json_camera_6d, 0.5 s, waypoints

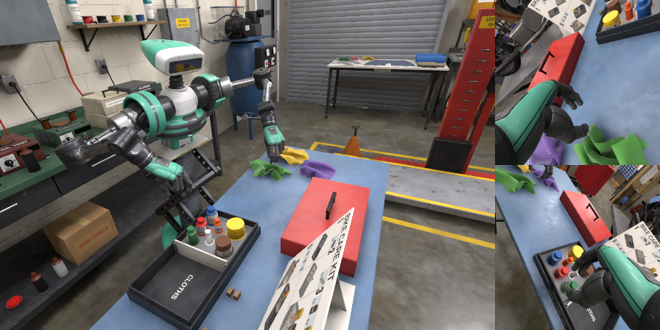R -225 87 820, 6 87 49, 99 -10 5, 34, tips 15 22 125, 24 72 126, 7 71 125, -10 40 66, -21 39 60. L 105 -31 1139, 6 87 49, -27 -46 85, 36, tips 15 -22 124, 24 -72 126, 6 -72 126, -10 -40 66, -22 -39 60. Base. Camera 663, -5 -87 -49
{"right": {"position": [-0.225, 0.087, 0.820], "rotation": [-0.095, -0.485, 0.869, 0.994, -0.097, 0.055], "gripper": 0.034, "thumb": [0.015, 0.022, 0.125], "index": [0.024, 0.072, 0.126], "middle": [0.007, 0.071, 0.125], "ring": [-0.010, 0.040, 0.066], "little": [-0.021, 0.039, 0.060]}, "left": {"position": [0.105, -0.031, 1.139], "rotation": [-0.962, 0.178, -0.205, -0.266, -0.463, 0.846], "gripper": 0.036, "thumb": [0.015, -0.022, 0.124], "index": [0.024, -0.072, 0.126], "middle": [0.006, -0.072, 0.126], "ring": [-0.010, -0.040, 0.066], "little": [-0.022, -0.039, 0.060]}, "base": [0.000, 0.000, 0.000]}

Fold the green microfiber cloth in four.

{"right": {"position": [-0.225, 0.087, 0.820], "rotation": [-0.095, -0.485, 0.870, 0.994, -0.097, 0.055], "gripper": 0.034, "thumb": [0.015, 0.022, 0.125], "index": [0.024, 0.072, 0.126], "middle": [0.007, 0.071, 0.125], "ring": [-0.010, 0.040, 0.065], "little": [-0.021, 0.039, 0.059]}, "left": {"position": [0.133, 0.022, 1.186], "rotation": [-0.982, 0.135, -0.134, -0.183, -0.478, 0.859], "gripper": 0.036, "thumb": [0.015, -0.021, 0.125], "index": [0.024, -0.072, 0.126], "middle": [0.006, -0.072, 0.125], "ring": [-0.010, -0.040, 0.066], "little": [-0.021, -0.039, 0.060]}, "base": [0.000, 0.000, 0.000]}
